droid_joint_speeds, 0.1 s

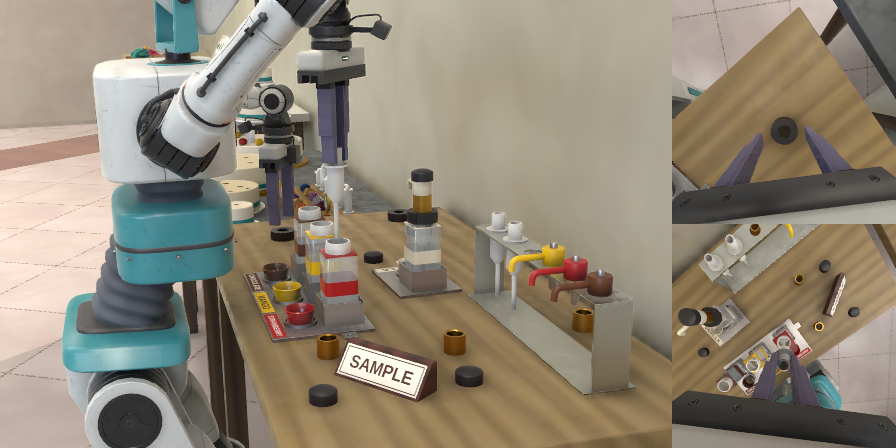R joints 144 38 -107 121 -45 86 -60, 299 -130 1106, 0 0 -100, -71 -70 0, 21. L joints 83 97 -90 127 86 -84 -1, 300 420 874, 0 0 -100, 51 86 0, 76. Torso joints 341. Base. Camera -25 -1520 1364, 22 94 -25, 97 -23 -3

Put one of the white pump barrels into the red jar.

[-0.20, 0.00, -0.23, 0.35, -0.34, -0.42, 0.16, 1.00, 0.00, 0.00, 0.00, 0.00, 0.00, 0.00, 0.00, 0.41, 0.001, 0.000, 0.000, 0.00]
